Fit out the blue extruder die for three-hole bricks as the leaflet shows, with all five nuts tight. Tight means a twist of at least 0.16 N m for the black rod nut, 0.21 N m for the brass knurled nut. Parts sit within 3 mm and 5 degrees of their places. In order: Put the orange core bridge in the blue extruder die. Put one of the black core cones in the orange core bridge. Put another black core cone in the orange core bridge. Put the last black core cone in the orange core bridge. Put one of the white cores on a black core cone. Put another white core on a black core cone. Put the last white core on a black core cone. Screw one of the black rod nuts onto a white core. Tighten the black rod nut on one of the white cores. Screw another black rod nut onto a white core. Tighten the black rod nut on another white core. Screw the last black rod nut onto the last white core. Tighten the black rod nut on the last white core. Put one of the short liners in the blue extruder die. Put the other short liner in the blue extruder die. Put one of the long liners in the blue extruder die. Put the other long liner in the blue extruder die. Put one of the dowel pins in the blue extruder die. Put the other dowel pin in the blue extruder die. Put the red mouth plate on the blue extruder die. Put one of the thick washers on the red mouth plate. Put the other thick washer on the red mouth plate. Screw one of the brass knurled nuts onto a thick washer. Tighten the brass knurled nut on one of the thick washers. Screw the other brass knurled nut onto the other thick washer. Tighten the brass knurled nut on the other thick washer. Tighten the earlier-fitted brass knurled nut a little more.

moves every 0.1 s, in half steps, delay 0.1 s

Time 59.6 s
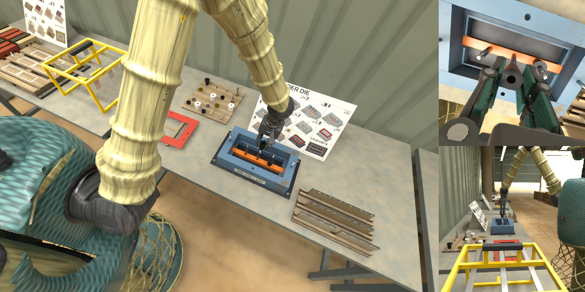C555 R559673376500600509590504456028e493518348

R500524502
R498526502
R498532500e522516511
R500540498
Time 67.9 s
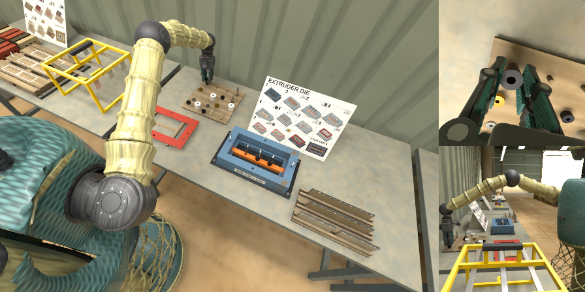C555 R494697518500600500590500456027e450588418

R502442492
R508426479
R519428451
R529448422
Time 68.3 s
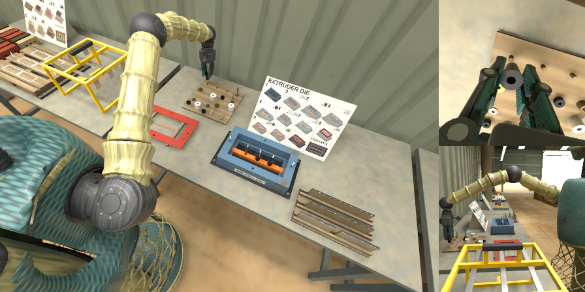C555 R495684515500600501590500456027e449576413

R536466407e503412458
R540476400e518414453
R540480398e520422453
R538480398e516430454
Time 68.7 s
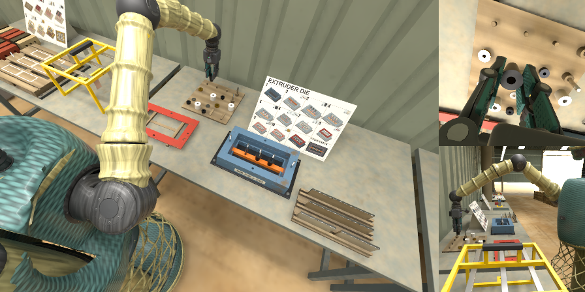C555 R503678495500600501590500456027e451557403

R538482398
R538482398
R538482398
R540482398
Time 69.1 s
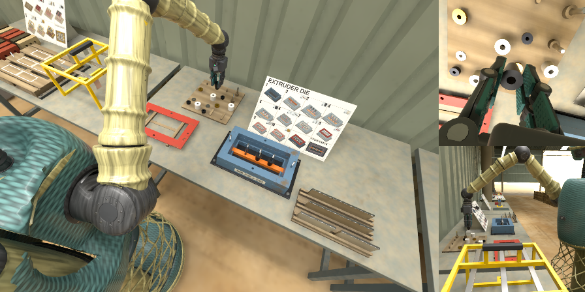C555 R511674473500600501590500456027e455543393

R540482398
R540482398e516452454
R538482398
R538482400
